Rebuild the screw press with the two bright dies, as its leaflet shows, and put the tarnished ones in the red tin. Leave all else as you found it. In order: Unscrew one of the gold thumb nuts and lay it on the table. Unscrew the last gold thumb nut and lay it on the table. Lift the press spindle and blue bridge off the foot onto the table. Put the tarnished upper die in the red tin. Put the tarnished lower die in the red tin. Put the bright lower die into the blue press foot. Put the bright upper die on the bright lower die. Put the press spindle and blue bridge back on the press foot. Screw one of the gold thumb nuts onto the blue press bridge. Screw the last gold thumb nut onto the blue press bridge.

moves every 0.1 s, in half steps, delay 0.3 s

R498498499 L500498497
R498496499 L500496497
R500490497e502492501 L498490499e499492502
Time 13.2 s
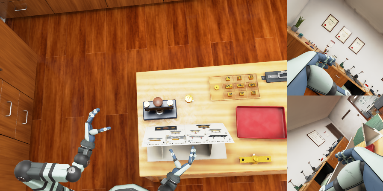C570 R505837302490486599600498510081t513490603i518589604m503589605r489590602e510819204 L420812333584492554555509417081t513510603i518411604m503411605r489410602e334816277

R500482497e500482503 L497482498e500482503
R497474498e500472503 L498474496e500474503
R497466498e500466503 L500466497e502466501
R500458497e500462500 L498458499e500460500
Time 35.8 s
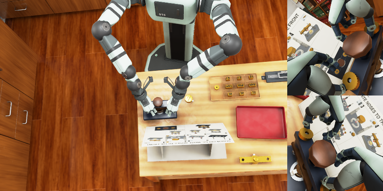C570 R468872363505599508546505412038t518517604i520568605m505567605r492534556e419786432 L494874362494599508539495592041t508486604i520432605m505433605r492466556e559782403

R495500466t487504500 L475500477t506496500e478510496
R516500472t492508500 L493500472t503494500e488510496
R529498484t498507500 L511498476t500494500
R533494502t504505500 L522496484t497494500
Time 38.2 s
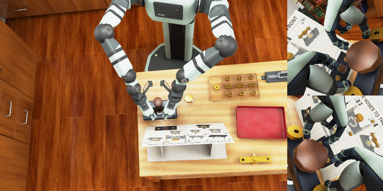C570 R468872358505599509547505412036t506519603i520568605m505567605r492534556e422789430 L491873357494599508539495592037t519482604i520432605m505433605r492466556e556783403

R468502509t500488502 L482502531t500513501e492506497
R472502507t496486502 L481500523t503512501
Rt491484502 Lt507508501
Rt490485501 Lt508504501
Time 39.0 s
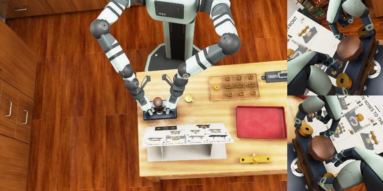C570 R465872363506599509546505412047t520508605i520568605m505567605r492534556e417787433 L492873365494599508539495592050t511495604i520432605m505433605r492466556e557783403

R502500501t503507500 Lt502492500
Rt505509500 Lt501491500
Rt505509500 Lt501491500
Rt505510500 Lt501490500
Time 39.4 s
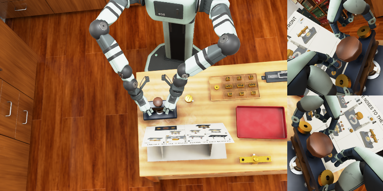C570 R464872363505599509546505412052t508503604i520568605m505567605r492534556e417787433 L491873365494599508539495592051t514496604i520432605m505433605r492466556e557783403

Rt504510500 Lt501490500
Rt504511500 Lt501489499
R506498499t504511500 Lt501489499
R502498494t505512500 L492498497t501488499
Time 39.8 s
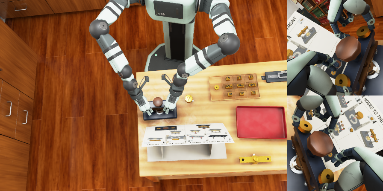C570 R463872363505599509546505412049t511506604i520568605m505567605r492534556e417787433 L491873365494599508539495592049t514494605i520432605m505433605r492466556e557783403

R495498484t505512500 L481496496t501488499
R495498474t504513500 L476496489t501487499
R502498467t502516499 L478498479
R515498469t501518499 L489498472t499488499
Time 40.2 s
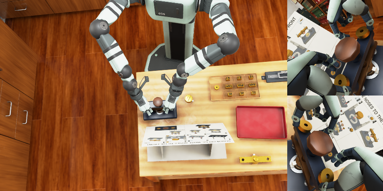C570 R463872363505599509546506412049t513506604i520568605m505567605r492534556e417787433 L490873366494599508539495592048t513492604i520432605m505433605r492466556e557783403

R530498480t503517499 L504498471t497493499
R536496495t504510499 L518498479t498504501
R531494508t500496500 L526496489t499508501
R522494521t498490501 L524494501t499508501
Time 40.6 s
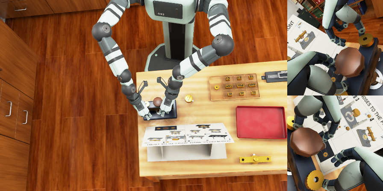C570 R463873356506599509547505412038t513517604i520568605m505567605r492534556e420789431 L486873360494600508539495592035t514480604i520432605m505433605r492466556e552784403

R511498528t497490501 L524498511t499507500
R499500529t498493500 L519500519t499508500
R487500528e477504508 L511502528t500510500
R478500523t498493500e476504509 L502502534t501512501
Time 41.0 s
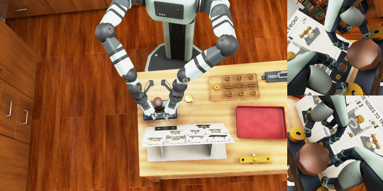C570 R469872358505599509547505412039t514516604i520568605m505567605r492534556e423788430 L491873358494599508539495592038t513483604i520432605m505433605r492466556e556783403

R467500515t496490500 L487500535t503512501
R462500502t494489500 L473498527
R464500488t491490500 L465498514t506505500
R472498474t488494500 L466500495t504500500
